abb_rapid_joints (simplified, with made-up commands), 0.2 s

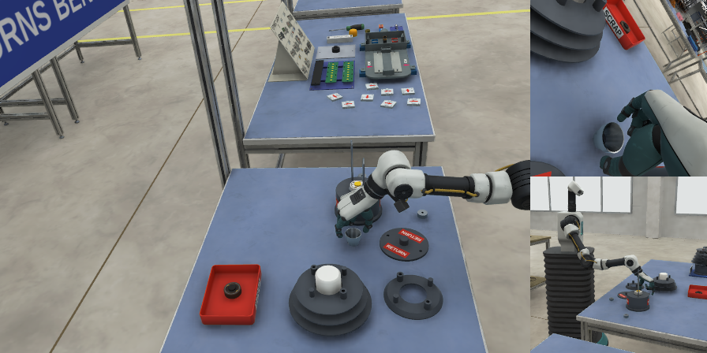R joints 31 29 71 23 -64 -12, 576 -488 40, 0 -17 -99, 100 -1 0, 37, tips 15 11 124, 15 82 125, 6 44 74, -10 40 66, -22 39 60. Torso joints 348. Base. Camera 885 477 923, -8 -83 -56, -98 17 -12
MoveAbsJ [31.0,29.1,70.8,23.2,-63.8,-12.1], v10, fine, tool0;
g_MoveTo 36.8;
Set_thumb [15.2,10.9,124.4];
Set_index [15.0,82.0,125.3];
Set_middle [6.4,43.6,74.2];
Set_ring [-10.1,40.4,66.2];
Set_little [-21.7,38.7,59.9];
Set_torso [347.7];
Set_base [0.0,0.0,0.0];

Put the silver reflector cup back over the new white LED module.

MoveAbsJ [30.9,28.8,70.1,23.0,-63.1,-12.3], v30, fine, tool0;
g_MoveTo 36.9;
Set_thumb [15.2,10.4,124.4];
Set_middle [6.5,43.6,74.3];
Set_ring [-10.2,40.5,65.6];
Set_little [-21.4,38.6,59.9];
Set_base [0.0,-0.2,0.0];
